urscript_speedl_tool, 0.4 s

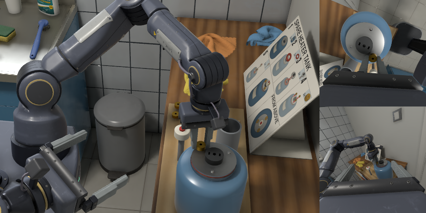R -97 600 538, 70 14 70, 67 21 -71, 110. L 117 791 767, 0 100 0, -99 0 -16, 23. Base. Camera 1773, 1 66 75, 100 -2 0

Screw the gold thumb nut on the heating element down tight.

speedl(in_tool([0.000, 0.000, 0.000, 0.00, 0.00, 0.00]), a=5) # right
rq_move(0) # right
speedl(in_tool([0.000, 0.000, 0.000, 0.00, 0.00, -0.33]), a=5) # left
rq_move(167) # left
set_base([0.000, 0.000, 0.000])
